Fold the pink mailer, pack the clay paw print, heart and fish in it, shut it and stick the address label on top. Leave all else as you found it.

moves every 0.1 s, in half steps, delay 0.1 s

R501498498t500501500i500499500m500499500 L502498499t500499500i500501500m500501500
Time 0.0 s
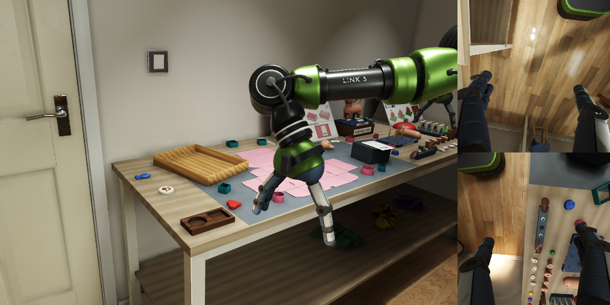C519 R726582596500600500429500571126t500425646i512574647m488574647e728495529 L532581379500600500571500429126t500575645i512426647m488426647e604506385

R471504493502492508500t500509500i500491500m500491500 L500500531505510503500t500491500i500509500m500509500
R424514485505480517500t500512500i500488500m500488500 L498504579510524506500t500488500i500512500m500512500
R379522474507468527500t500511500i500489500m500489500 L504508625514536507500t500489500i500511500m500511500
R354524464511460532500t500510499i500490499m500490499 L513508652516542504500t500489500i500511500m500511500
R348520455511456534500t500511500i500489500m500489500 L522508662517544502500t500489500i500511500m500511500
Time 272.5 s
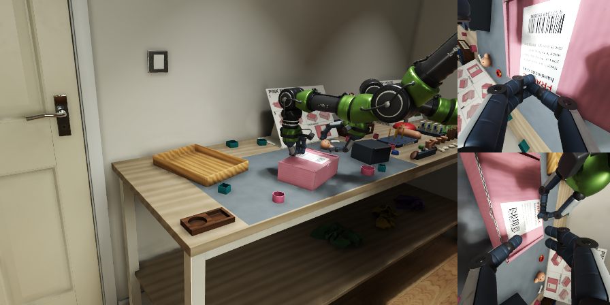C519 R596590538441566546448425541043t500469646i512530647m488530647e704550497 L571604547541576550452565441000t500498643i512494648m488494647e614540466

R588468568503490503500 L506482469483498515500m500502499
R589470570503490503500 L507508471483498513500t500504502
R585472573505490503500 L504530482t500501500i500504498m500504498
R585474573505490503500 L502532493t500499500i500505498
R580474570503490503500 L501518498
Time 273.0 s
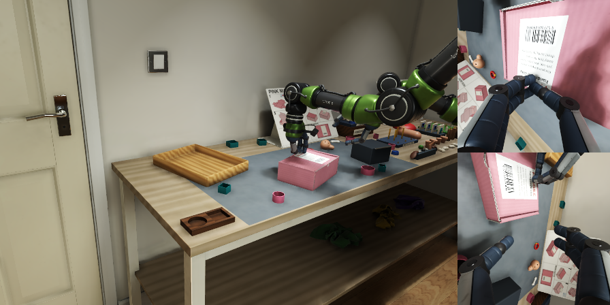C519 R613584551436564542447423535065t500458645i512541646m488541647e716554499 L571602543535583544448556436000t500501644i512495647m488495647e617542464

R560480548503494503500 L501494498t500498500i500506497m500506498
R534490528 L507478502
L526474528
L547482552t500504502i500502499m500502499
L546506550m500501499
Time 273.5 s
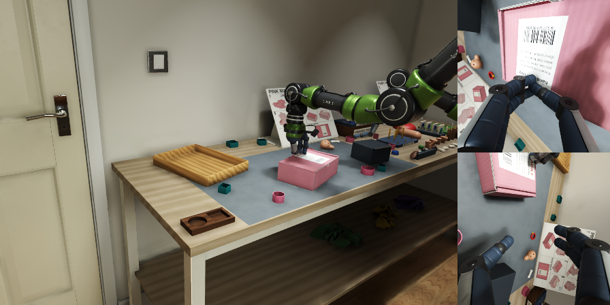C519 R624581561433562541447421532065t500458645i512541646m488541647e722556499 L572602544535583543448556435000t500500643i512495647m488496647e618542465

R503498497500500500500 L531526533
L514528513t500502501i500503499m500502499
L505516503t500501500i500503498m500503498
L504494499t500496499i500508497m500508497
L504478493t500498500i500506497m500506498
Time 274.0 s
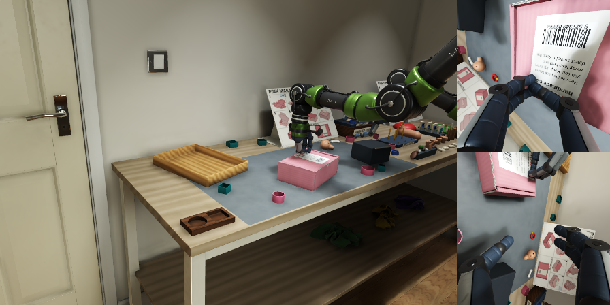C519 R624580561433562541447421532065t500458645i512541646m488541647e722556499 L578603551535583544448556435000t500500643i512495647m488495647e619540469

L517476462
L527482431t500504502i500501499m500501499
L527508431t500505501
L519528454t500504501m500501499
L509530481t500501500i500504498m500503498
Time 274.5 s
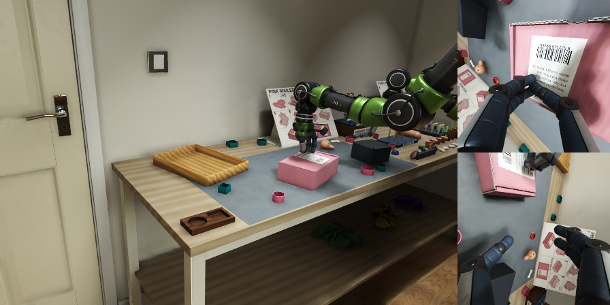C519 R624580561433562541447421532065t500458645i512541646m488541647e722556499 L581601543535583543448556435000t500501644i512495647m488495647e623546462

L503518495t500496499i500506497m500506497
R501502502 L502494499t500494498i500508496m500508496
L510476497t500498500i500505498m500506498
L541474491
L573482485t500502501i500503499m500503499
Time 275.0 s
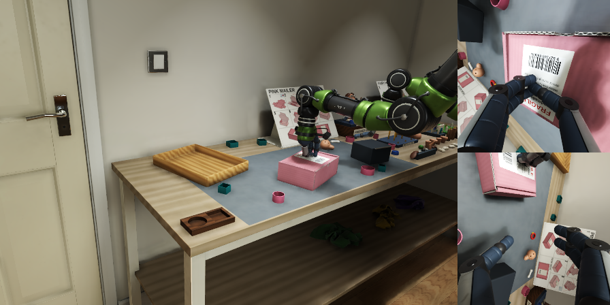C519 R624581561433562541447421532065t500458645i512541646m488541647e722556499 L582603541535583543448556435000t500500643i512495647m488495647e624547460

L571508486t500502501
L547528490t500502501
L519530495t500501500
L506518498t500500501i500504498m500504498
L502494499t500495498i500508496m500508497
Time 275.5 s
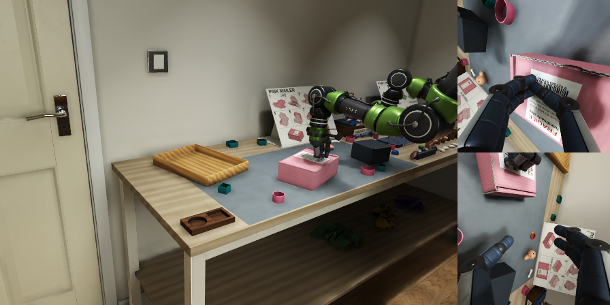C519 R624580561433562541447421532065t500458645i512541646m488541647e722556499 L592604539535583543448556435000t500501643i512495647m488495647e630551455

L498478494t500498500i500505498m500506498
L478474471
L457480445t500503501i500502499m500501499
L459506445t500504501i500501499
L474528463t500503501i500502499
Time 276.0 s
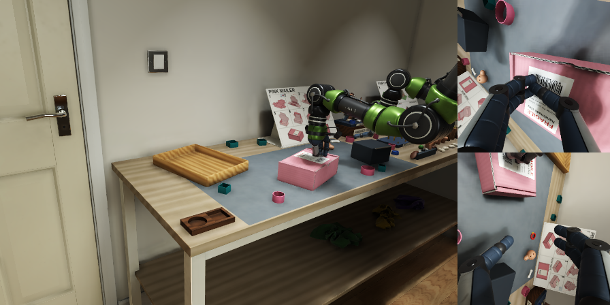C519 R624581561433562541447421532065t500458645i512541646m488541647e722556499 L589601536535583543448556435000t500501644i512495647m488496647e630551454

L490528484t500499500i500504498m500504498
L499518496t500497499i500506498m500505498
Lt500495499i500507497m500508497
L502510499t500498500i500505498m500506498
hold
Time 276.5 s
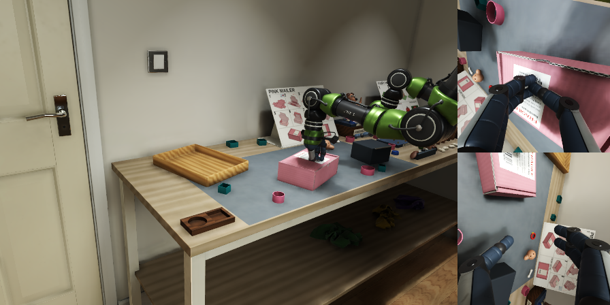C519 R624580561433562541447421532065t500458645i512541646m488541647e722556499 L585604531535583544448556436000t500500643i512495647m488495647e629552452

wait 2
Lm500507498
L502500501t500503501i500502499m500503499
L502482501t500519504i500487501m500488501
L492464486501500504500t500533503i500471500m500471500
L470450456505500511500t500537502i500466499m500466499
L452446426506500517500t500533500m500474499
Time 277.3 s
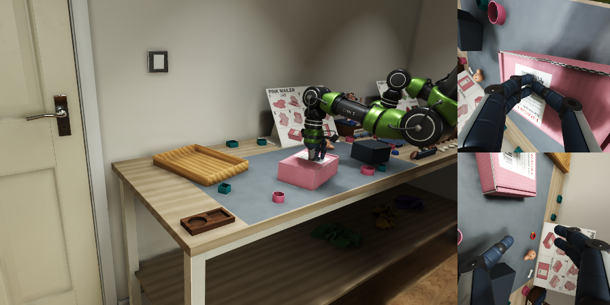C519 R624581561433562541447421532065t500458645i512541646m488541647e722556499 L585602532535583544448556436008t500510645i512485648m488485648e629552452

L441444408508500521500t500527498i500486499
L436442405510500522500t500512499
L433444404510498522500t500502500
L434446406510498522500t500497501
L434444406510498522500
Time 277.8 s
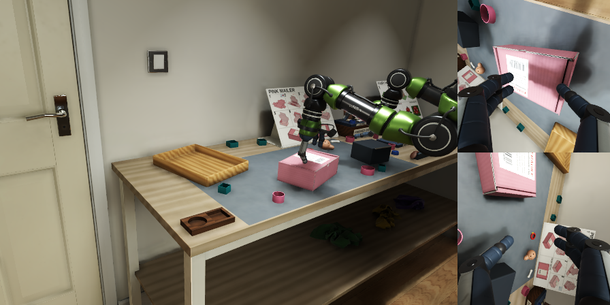C519 R624580561433562541447421532065t500458645i512541646m488541647e722556499 L573591515524584549441552439069t500546645i512460647m488460647e632555442

L446454421507500519500t500498500
L467470447t500499500
L487486474502500506500
hold
hold
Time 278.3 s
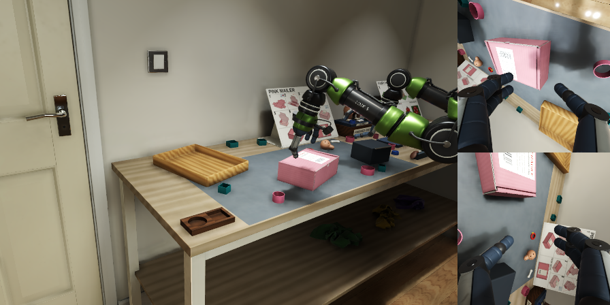C519 R624580561433562541447421532065t500458645i512541646m488541647e722556499 L563584502514584553436548441066t500542645i512460647m488459647e634556436

L502498499
hold
hold
hold
hold
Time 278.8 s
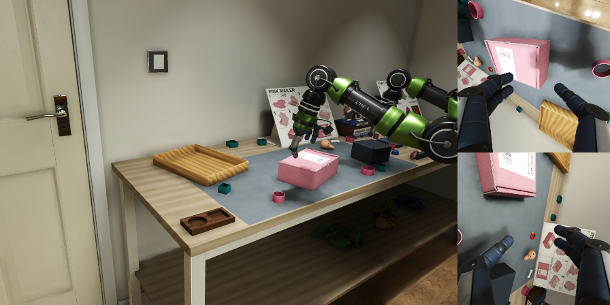C519 R624581561433562541447421532065t500458645i512541646m488541647e722556499 L563584501514584553436548440066t500542645i512460647m488459647e634556436

hold
hold
hold
hold
hold
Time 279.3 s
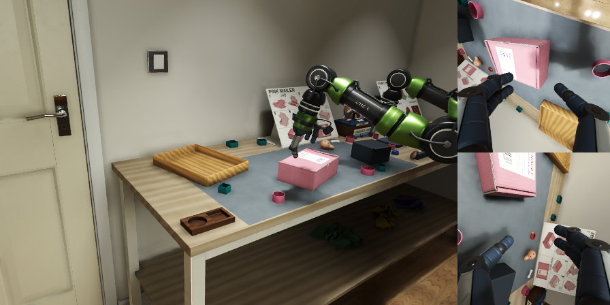C519 R624581561433562541447421532065t500458645i512541646m488541647e722556499 L563584501514584553436548440066t500542645i512460647m488459647e634556436

done
